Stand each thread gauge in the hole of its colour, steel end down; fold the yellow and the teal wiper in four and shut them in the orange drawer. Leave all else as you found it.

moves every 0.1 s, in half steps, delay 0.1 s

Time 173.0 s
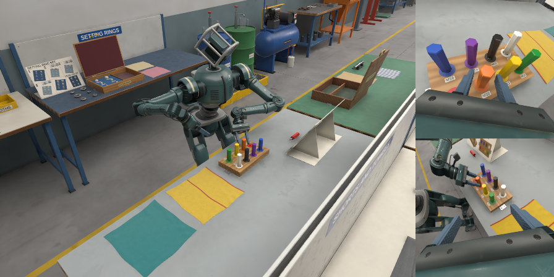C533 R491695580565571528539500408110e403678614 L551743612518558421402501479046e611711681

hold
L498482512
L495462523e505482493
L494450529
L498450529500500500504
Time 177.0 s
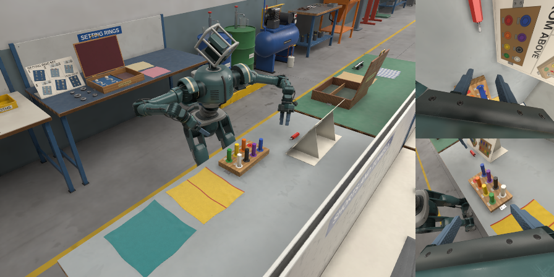C533 R491695580565571528539500408110e403678614 L618730646487588454539462416050e631697744

L537514521506476527500
L537514521506476525500
L539512521506474525500
L539512521506474527500
L539516521506476525500
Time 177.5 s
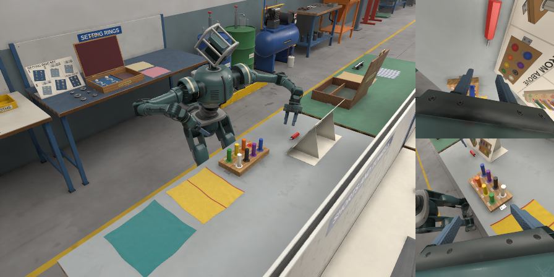C533 R491695580565571528539500408110e403678614 L628733652476586454565479427050e630695750

L537532517505480522500
L534548515504484516500
L534556515504488514500
L536556515504488514500
L536556515504488514500
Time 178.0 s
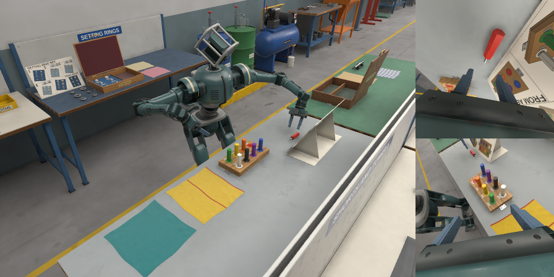C533 R491695580565571528539500408110e403678614 L638744656469582453578494437050e629695753

L532554512502488512500
L521534507501492508500
L508512503
hold
hold
L501516504
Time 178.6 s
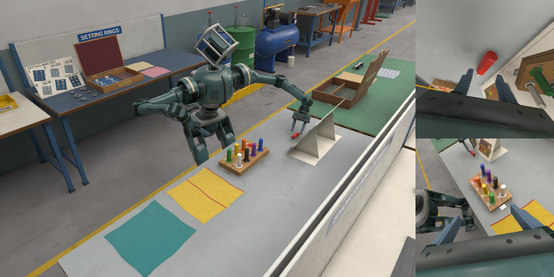C533 R491695580565571528539500408110e403678614 L643753658466580452582500443050e628699751

L499532506502500498500
L497542508
L499538508500502498500
L501524506
L500508502
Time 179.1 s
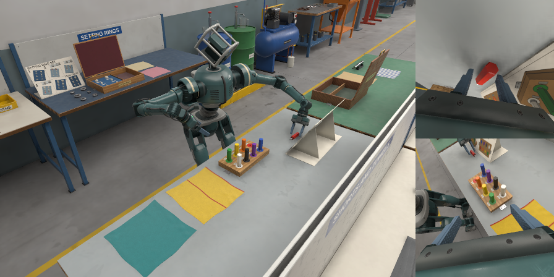C533 R491695580565571528539500408110e403678614 L643760660466581452582500442050e628701752

hold
hold
L500500500500500500460
L500500500500500500460
L500500500500500500460
L500500500500500500462
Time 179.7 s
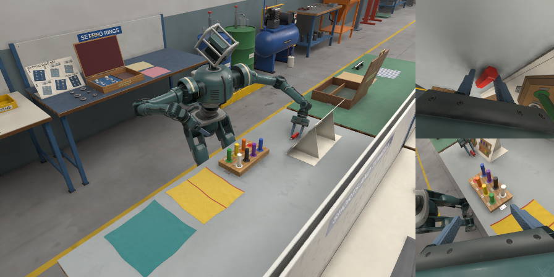C533 R491695580565571528539500408110e403678614 L643761660466581452581499442038e627701752

hold
hold
hold
hold
L500476500
L500452500
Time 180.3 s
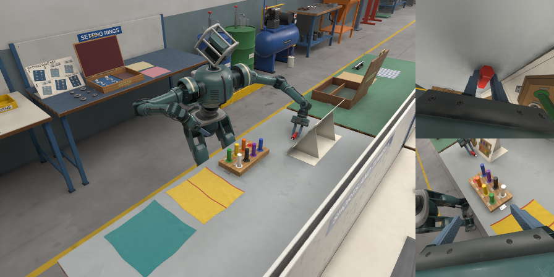C533 R491695580565571528539500408110e403678614 L643761660466581452581500442026e627701752

L500438500
L498440498500502498500
L487450492499508490500
L476462485498516482500
L468470484497522476500
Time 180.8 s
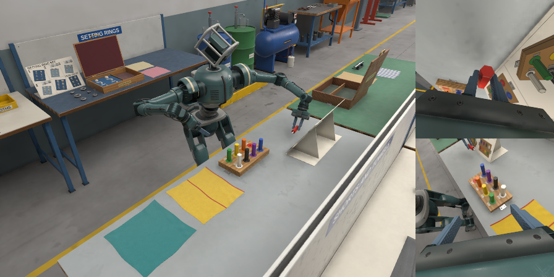C533 R492695580565571528539500408110e403678614 L641747659469583453579495439026e628696753

L468470484496522474500
L468470484497522476500
L467468482497522476500
L467470480497522476500
L467470482497522476500
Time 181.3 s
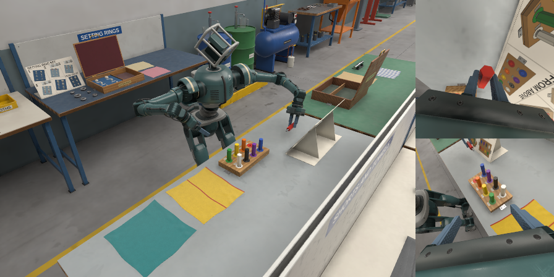C533 R492695580565571528539500408110e403678614 L633739655479588456562478425026e629695752

L467470482497522476500
L467470482496522474500
L463476481496524474500
L459486481496524474500
L459490481496524472500
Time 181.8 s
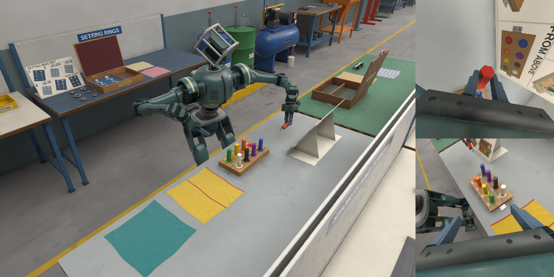C533 R491695580565571528539500408110e403678614 L624732650491590457539464415026e630696748

L461490481496524472500
L459488479496526472500e506506467
L459490479496526472500
L459490479496526472500
L459490479496524472500
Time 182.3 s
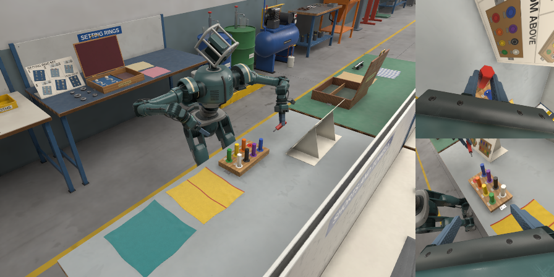C533 R491695580565571528539500408110e403678614 L613730645505589455509455411026e631698740

L459490481496524472500
L459488479496524472500
L459488479496526474500
L457488480498526472500
L457488480498524472500
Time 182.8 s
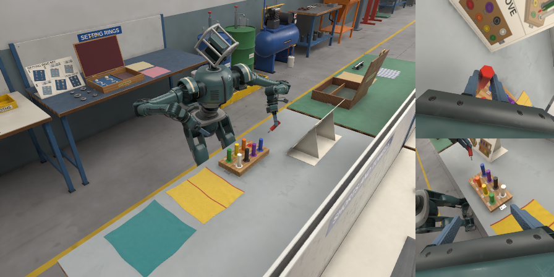C533 R492695580565571528539500408110e403678614 L603727639516585451477455414026e632702729

L459488479496524472500
L459490479496524472500
L459490479496524472500
L457492484496524474500
L458496488497524476500
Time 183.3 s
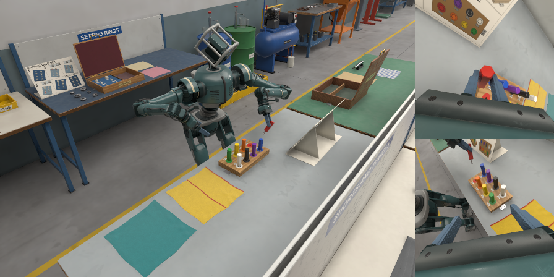C533 R492695580565571528539500408110e403678614 L592725634526579444449462423026e630705715

L456500492497522476500
L458500490497522476500
L458500490496522474500
L456500490496522474500
L456500490497522476500e482494456
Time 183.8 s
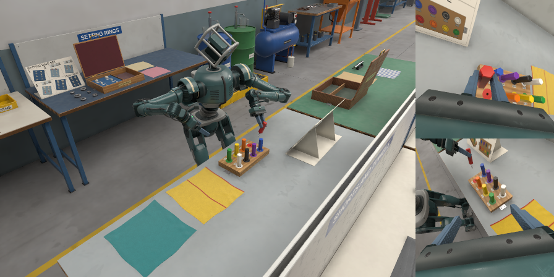C533 R492695580565571528539500408110e403678614 L581725631531571436427475437026e626706704

L456500490497522476500
L456502490497522476500
L456502490497522476500
L456500490498522474500
L458502490499520476500
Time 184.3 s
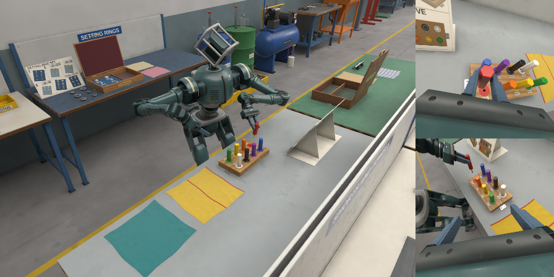C533 R491695580565571528539500408110e403678614 L570725628533562429412492453026e622706693

L470516490498514486500
L483532490
L489540491e492514497
L489538491500500500500
L493524495
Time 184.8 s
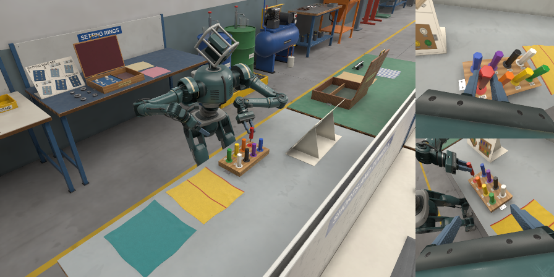C533 R492695580565571528539500408110e403678614 L564731625532559426408500460026e617708687

L498510498
hold
hold
L500500500
L502504500500500498500
L502506500
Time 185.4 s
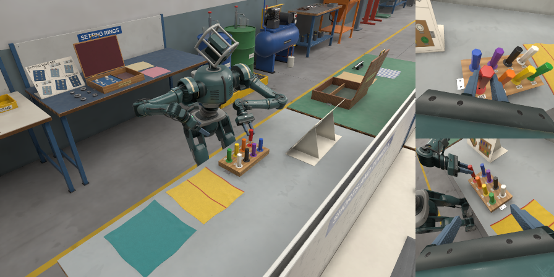C533 R491695580565571528539500408110e403678614 L563734624532559426408500460026e617709687

L500506500502500498500
L500504500
L500504500
L500504500
L500504500
